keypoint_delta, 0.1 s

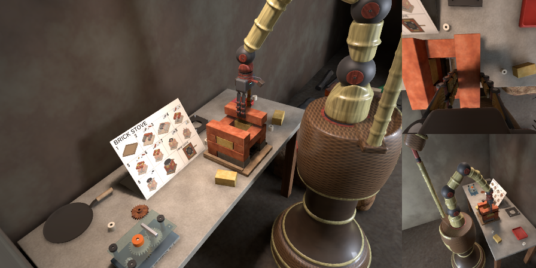R 151 735 1169, 0 100 0, 61 0 79, 54. Base. Camera 949, -5 59 80, 100 9 0

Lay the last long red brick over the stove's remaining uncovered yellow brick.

R499514500509499512493499490 B500500500
